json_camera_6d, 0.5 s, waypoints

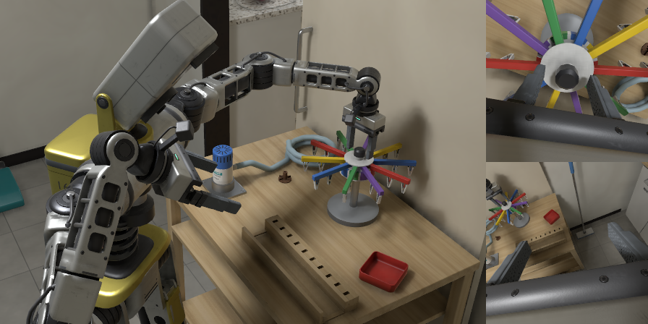R -39 41 1183, 77 28 58, 36 56 -75, 110. L 323 -36 1897, -1 83 55, -66 -42 62, 60. Base. Camera 1236, 1 -83 -55
{"right": {"position": [-0.039, 0.041, 1.183], "rotation": [0.532, -0.780, -0.330, 0.358, 0.560, -0.747], "gripper": 0.110}, "left": {"position": [0.323, -0.036, 1.897], "rotation": [-0.753, 0.360, -0.550, -0.657, -0.422, 0.624], "gripper": 0.060}, "base": [0.000, 0.000, 0.000]}

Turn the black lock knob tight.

{"right": {"position": [-0.039, 0.041, 1.183], "rotation": [0.532, -0.780, -0.330, 0.358, 0.560, -0.747], "gripper": 0.110}, "left": {"position": [0.291, -0.082, 1.852], "rotation": [-0.751, 0.468, -0.465, -0.648, -0.388, 0.656], "gripper": 0.060}, "base": [0.000, 0.000, 0.000]}
